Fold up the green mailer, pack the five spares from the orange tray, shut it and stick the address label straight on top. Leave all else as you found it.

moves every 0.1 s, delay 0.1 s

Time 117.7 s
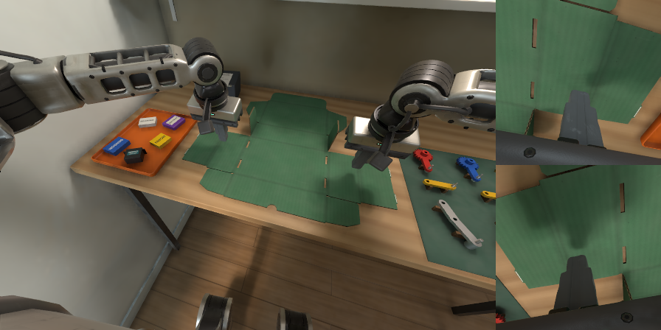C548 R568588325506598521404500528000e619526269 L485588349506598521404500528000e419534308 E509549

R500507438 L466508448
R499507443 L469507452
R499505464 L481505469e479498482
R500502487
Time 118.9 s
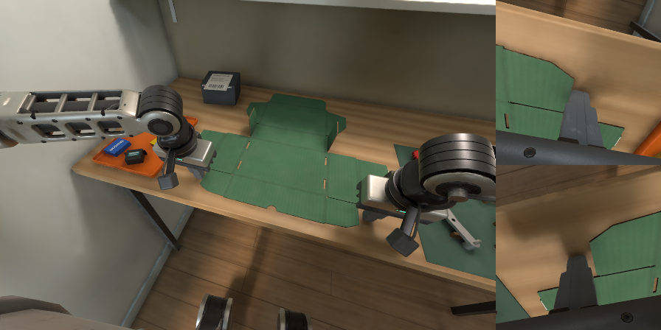C548 R567597299506598520404500528000e627530255 L474597326506598520404500528000e401537296 E509549

R494500502 L505500499
R496496502 L503496499
R496490501 L503490499
R496484501 L505485498
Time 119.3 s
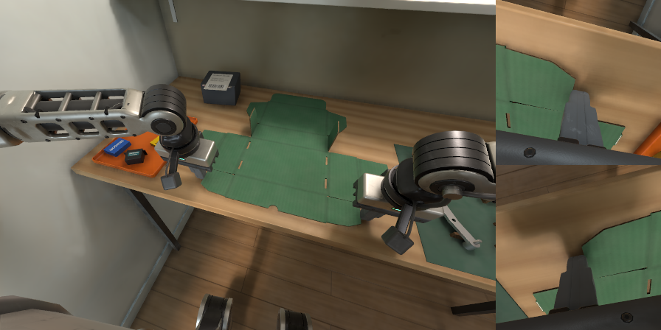C548 R566596299507598519404501528000e627530257 L474596326505598520404499527000e402537297 E509549

R494482502 L507482497
R490480503 L510479497
R486478504 L514478496
R481479506e489487518 L519479494
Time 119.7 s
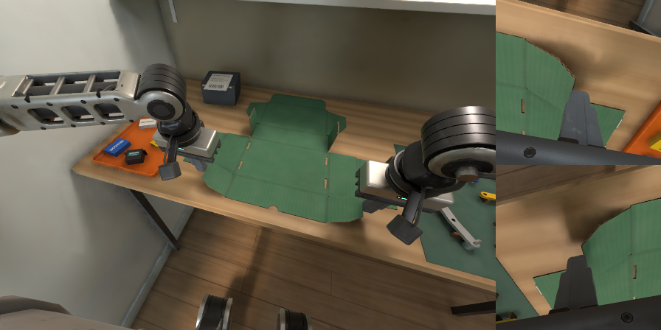C548 R564588300507598520404501528000e626527259 L477587325505598520404499527000e403535299 E509549

R477482507 L524482493
R472490509 L529490491e524494516
R468500510 L532500490e527498516
R470510510 L531513490e528505515
